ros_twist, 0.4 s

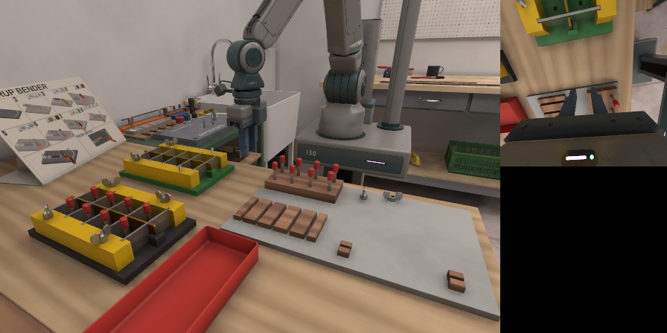R 435 -159 117, -1 0 -100, -99 10 1, 27. Base. Camera 1043 167 371, -81 -43 -40, -46 89 -3

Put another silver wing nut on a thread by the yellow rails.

twist: {linear: {x: -0.051, y: 0.234, z: -0.004}, angular: {x: 0.00, y: -0.02, z: 0.24}}
gripper: {position: 0.027}
cmd_vel: {linear: {x: 0.000, y: 0.000}, angular: {z: 0.000}}
